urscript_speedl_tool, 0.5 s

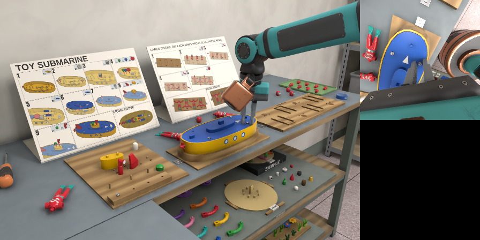R 214 390 961, 0 100 0, 97 0 -26, 16. Base. Camera 460, 0 38 93, 100 1 0

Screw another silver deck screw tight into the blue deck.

speedl(in_tool([0.000, 0.000, 0.001, 0.01, 0.00, -1.21]), a=5)
rq_move(217)
set_base([0.000, 0.000, 0.000])
